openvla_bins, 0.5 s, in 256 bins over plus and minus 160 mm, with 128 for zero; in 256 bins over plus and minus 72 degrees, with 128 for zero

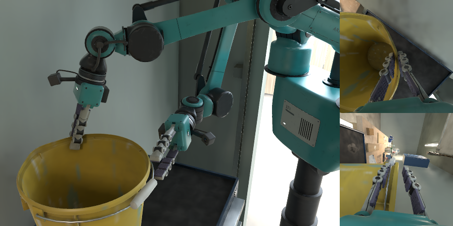R -24 113 746, -33 47 -82, -12 -88 -46, 36. L -238 69 843, -31 91 28, -40 -39 83, 9. Camera 1652, 0 -90 -45

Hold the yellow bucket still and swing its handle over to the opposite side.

116 92 115 111 141 103 68 128 128 128 128 128 128 0
